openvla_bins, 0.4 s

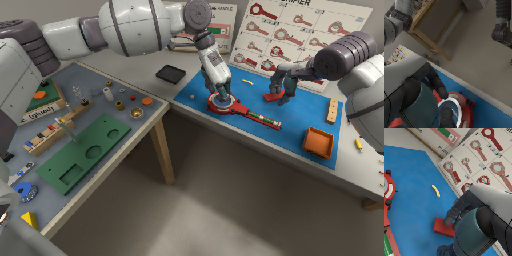R 316 -120 646, 1 60 80, -6 -80 60, 42, tips 21 27 153, 30 89 155, 6 89 154. L 88 -119 640, 14 50 85, -56 -67 49, 7, tips 24 -39 133, 26 -78 135, 8 -54 93. Base. Camera 501, 0 -60 -80

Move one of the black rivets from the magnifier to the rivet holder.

94 162 104 128 153 161 90 128 128 128 128 128 128 128 128 128 128 129 129 128 128 128 15 128 128 128 128 128 128 128 128 128 128 128 128
